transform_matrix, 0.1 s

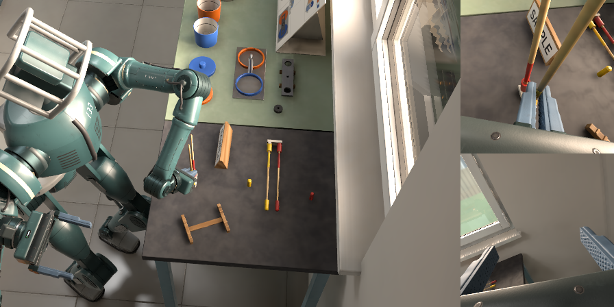R 405 -310 1261, 94 31 -10, 30 -95 -12, 110. L 376 173 886, 4 75 -66, 100 -5 1, 6. Base. Camera 947 -593 2466, -27 47 -84, 86 52 2
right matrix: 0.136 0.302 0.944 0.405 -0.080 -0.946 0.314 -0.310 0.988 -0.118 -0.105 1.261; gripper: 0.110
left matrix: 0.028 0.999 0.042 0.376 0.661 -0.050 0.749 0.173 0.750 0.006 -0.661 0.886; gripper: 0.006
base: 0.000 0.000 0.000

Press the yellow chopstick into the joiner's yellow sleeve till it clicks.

right matrix: 0.138 0.302 0.943 0.406 -0.079 -0.946 0.314 -0.309 0.987 -0.118 -0.106 1.260
left matrix: 0.033 0.999 0.038 0.376 0.675 -0.051 0.736 0.174 0.737 0.001 -0.676 0.880; gripper: 0.000
